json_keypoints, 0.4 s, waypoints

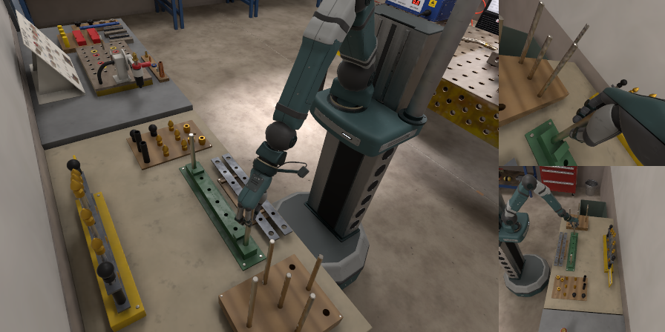R 566 175 153, 4 1 -100, 95 30 4, 8, tips 16 34 125, 24 58 125, 6 57 125. Base. Camera 881 586 837, -43 -59 -69, -83 55 5
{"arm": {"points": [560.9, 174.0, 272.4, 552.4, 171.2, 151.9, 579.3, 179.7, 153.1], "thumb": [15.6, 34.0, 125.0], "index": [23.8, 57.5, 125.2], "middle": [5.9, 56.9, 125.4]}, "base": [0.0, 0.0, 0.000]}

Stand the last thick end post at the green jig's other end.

{"arm": {"points": [570.7, 169.7, 258.0, 560.8, 170.6, 138.0, 580.2, 175.7, 138.1], "thumb": [15.0, 43.3, 122.4], "index": [23.1, 54.0, 124.1], "middle": [5.9, 52.1, 123.0]}}
